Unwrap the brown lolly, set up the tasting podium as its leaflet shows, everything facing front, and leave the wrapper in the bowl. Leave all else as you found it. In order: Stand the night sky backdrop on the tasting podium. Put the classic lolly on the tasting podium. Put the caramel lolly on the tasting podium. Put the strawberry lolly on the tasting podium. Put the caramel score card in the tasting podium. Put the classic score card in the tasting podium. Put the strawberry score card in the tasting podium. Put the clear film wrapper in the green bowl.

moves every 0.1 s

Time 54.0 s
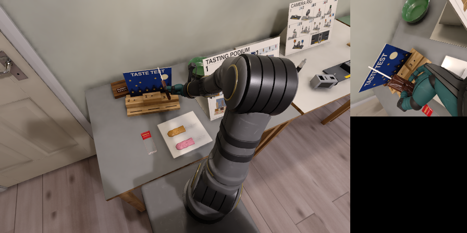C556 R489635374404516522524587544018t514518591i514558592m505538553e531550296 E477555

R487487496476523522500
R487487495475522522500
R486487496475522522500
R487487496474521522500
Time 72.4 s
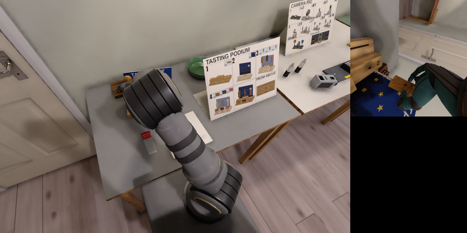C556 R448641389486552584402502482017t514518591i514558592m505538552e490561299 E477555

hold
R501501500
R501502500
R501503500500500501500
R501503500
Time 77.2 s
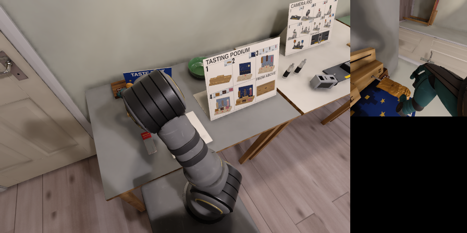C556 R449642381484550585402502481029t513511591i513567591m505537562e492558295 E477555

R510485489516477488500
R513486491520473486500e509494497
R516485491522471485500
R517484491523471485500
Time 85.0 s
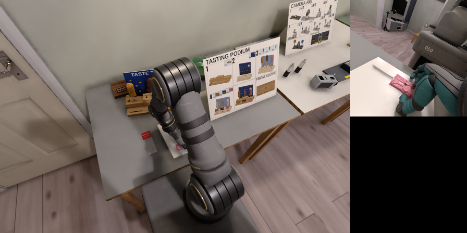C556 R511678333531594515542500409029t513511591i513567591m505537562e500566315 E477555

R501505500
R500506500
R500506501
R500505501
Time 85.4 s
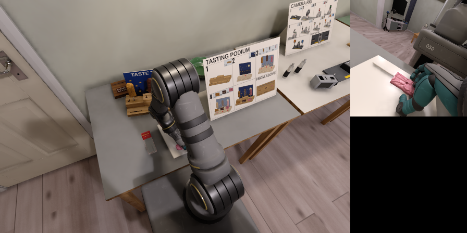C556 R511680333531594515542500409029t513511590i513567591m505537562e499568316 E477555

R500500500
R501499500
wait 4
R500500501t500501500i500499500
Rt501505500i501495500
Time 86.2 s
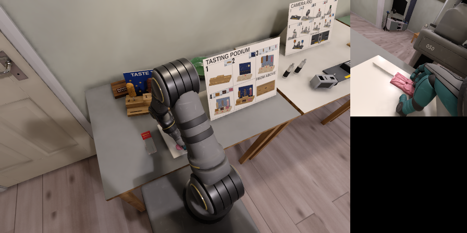C556 R511679333531594515542500409028t513511590i513567591m505537562e499567315 E477555

hold
Ri500495500
Rt500503500i500495500
hold
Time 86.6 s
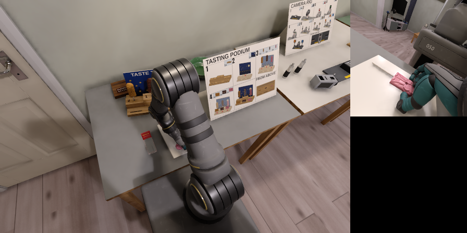C556 R511680333531594515542500409021t514516590i514562591m505537562e499568316 E477555

Rt500498500i501495500
Rt500496500i501496500
Rt500501499i500498499
Rt500507499i500496498m500500498
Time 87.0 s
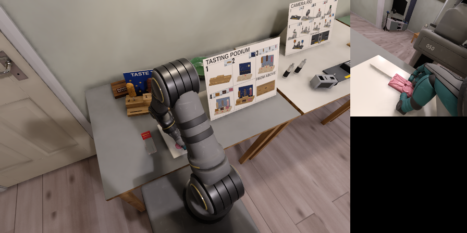C556 R511680333531594515542500409020t514514590i515557591m505537562e499568316 E477555

Rt501509498i501494498m500500497
Rt500504499i500497499
Rt500505499i501495499m500500497
R501497500i501494498m500500497
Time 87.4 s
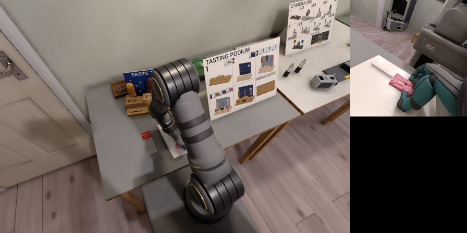C556 R511679333531594515542500409017t514517591i514558591m505537559e499568316 E477555

R501493500
R501487500m500500497
R500481500
R500476500m500500498
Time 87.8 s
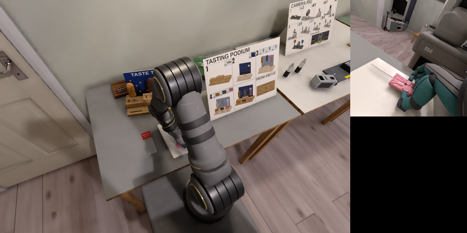C556 R511676333531594515542501409017t514518591i514558591m505537555e501565314 E477555

R500474500m500500498
R501480500
R501489500
Rm500501499
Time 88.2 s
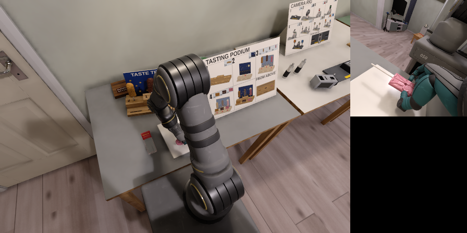C556 R511669333531594515542501409017t514518591i514558591m505537554e503561310 E477555

R500499501
hold
hold
R500498504501499502500
R499495509503498506500
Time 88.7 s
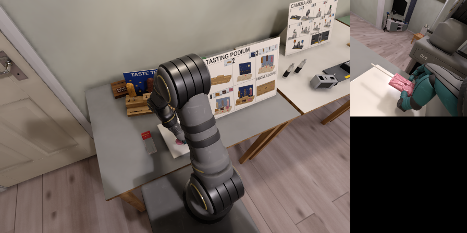C556 R511668334530594515543501410018t514518591i514558591m505538553e503561310 E477555

R497490518506504512500
R494486526508513518500
R492483533510521523500
R491482536511525525500
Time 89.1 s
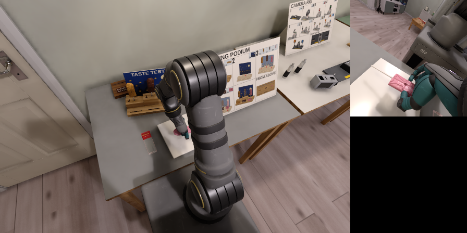C556 R508664342512597522527518405018t514518591i514558591m505538553e509557307 E477555

R491482537512527526500t499504498
R491482537512528526500t499505497i501492497
R490482537512528526500t499507497i501491497e532494496
R490481537512527527500t500508497i502490496e539496498
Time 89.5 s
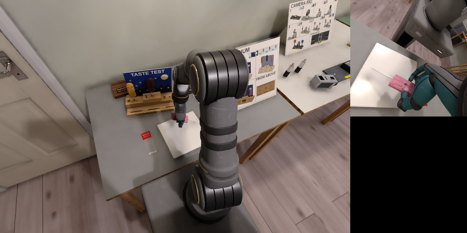C556 R505659354495594533492532406017t514518591i514558591m505538553e518554306 E477555

R490481538512527527500t500509496i502488495e545499498
R490481538512526527500t500510496i502487495e546502498
R488481539513526527500e547505498
R488481539513526528500e550508498
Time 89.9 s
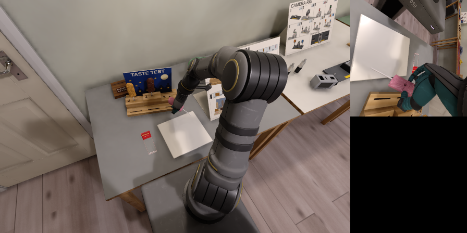C556 R500651369478582553449536422017t513518591i514558592m505538553e533555305 E477555

R488482539514527528500e554514498
R488482538514527528500e560522498
R487482538515526527500e565533499
R486482537515525528500e569547501
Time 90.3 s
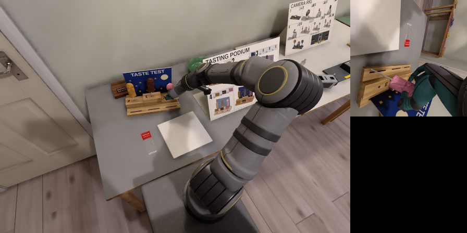C556 R496645383475564572418526449017t513518591i514558592m505538553e552561305 E477555

R486482537516525527500e568562504
R487484535515524527500e562576506
R489491530513520522500
R492501522510515517500
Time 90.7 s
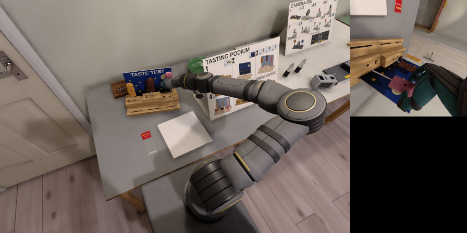C556 R492640395481545587403506476017t513518591i514558592m505538553e572582306 E477555

R494509513506509510500
R496513505
R497510501t500509496i502489495
Rt500505497i501492496
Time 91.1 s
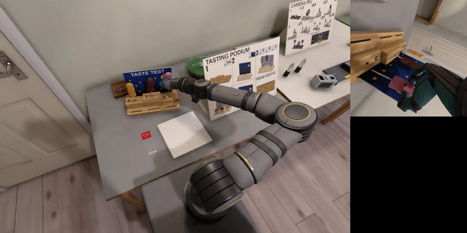C556 R491643397483540590402500481017t513518591i514558592m505538553e577597308 E477555

Rt500503498i501494498
hold
hold
Ri501494497
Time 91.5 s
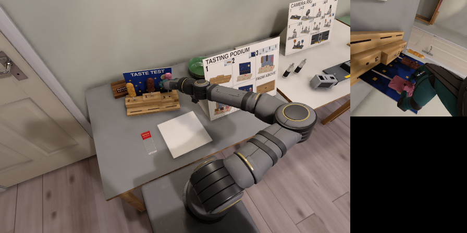C556 R491643397483540590402500481017t514518591i514558592m505538553e577597308 E477555

hold
hold
hold
R500499500497500499500
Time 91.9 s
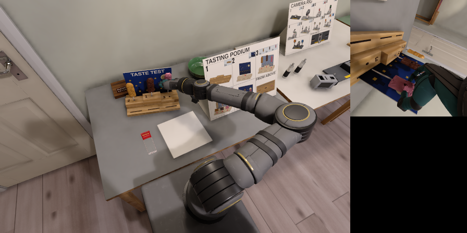C556 R491643397483540590402500481017t514518591i514558592m505538553e577597308 E477555

R500499500494501499500
R501499500491502498500
R501499500490502498500
R501498500492501498500
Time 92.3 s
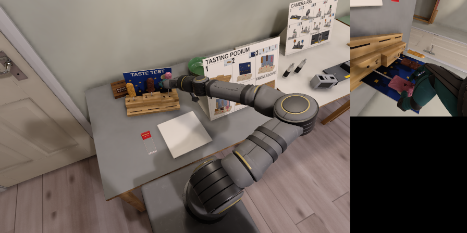C556 R491643397485549586401501483017t514518591i514558592m505538553e574589309 E477555

R501498500494501498500
hold
hold
hold
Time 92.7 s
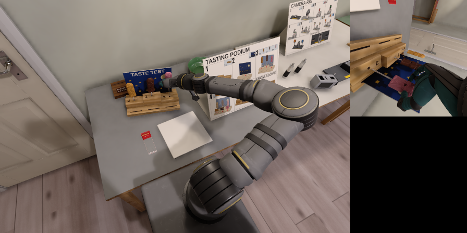C556 R492643397487553584401501484017t514518591i514558592m505538553e571584310 E477555

hold
R500502500500501500500
R500503499
R501505498500502499500
R501505498500502499500
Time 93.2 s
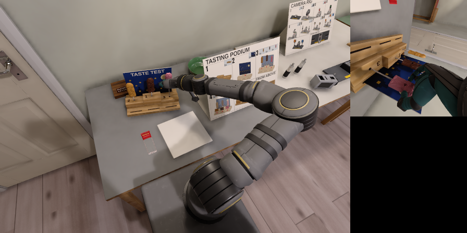C556 R492644396488553584401502485017t514518591i514558592m505538553e571585310 E477555

R501505498
R500505499
R500504500
R500504500
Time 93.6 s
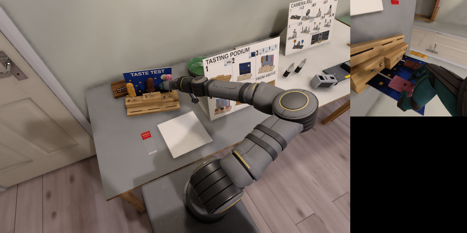C556 R492646396489553584401502486017t514518591i514558592m505538553e572586310 E477555

R500504501
R500504500
R500505500
R500506500
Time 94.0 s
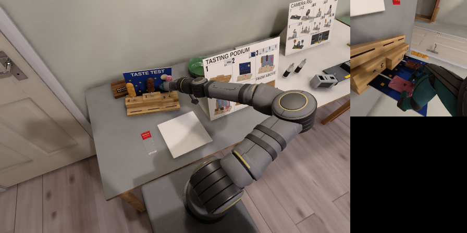C556 R492648396489553584401502486017t514518591i514558592m505538553e572587310 E477555

R500506500
R500506501
R500506501
R500507501
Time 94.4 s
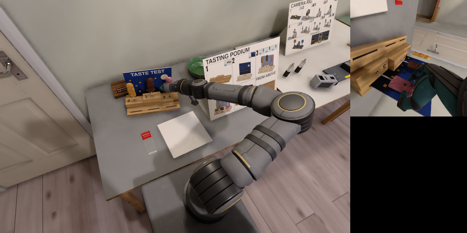C556 R492650396489553584401502486017t514518591i514558592m505538553e573589311 E477555

R500506500
R500506500
R500506500
R500506500t498503498e500504502
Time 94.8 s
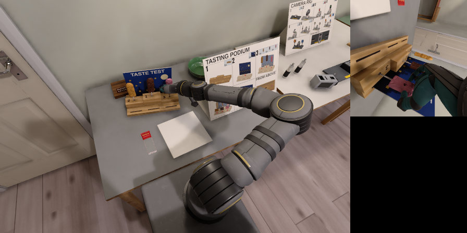C556 R492652396489553584401502486017t514518591i514558592m505538553e573592311 E477555

R500506500e500504502
R499506500e500504502
Re500503501
hold
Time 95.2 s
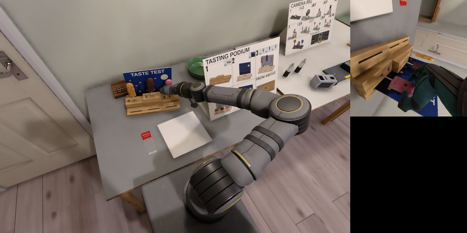C556 R492654396489553584401502486017t512518591i514559592m505538553e573593312 E477555

R500499501t500504498i502492497
R500499501t501505498i502491497
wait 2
R500500500
hold
Rt500504499i501494498
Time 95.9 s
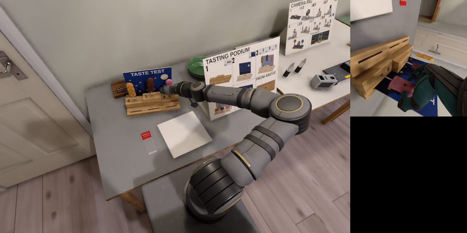C556 R492653396489553584401502486017t513518591i515558592m505538553e573592312 E477555

Rt500501499i500498499
Rt500499500i500501500
Rt500498500i500502500
Rt500497500i500503500
Rt500495500i499506500m500499502
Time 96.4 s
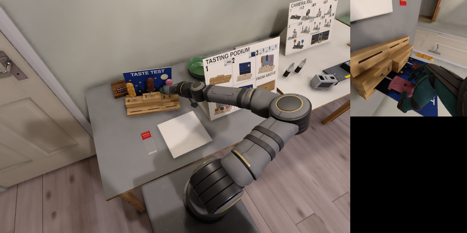C556 R492653396489553584401502486020t513516591i515560592m505538553e573592312 E477555

Rt499494500i498508500m500500505
Rm500500505
Rt500498499m500500505
Rm500500505
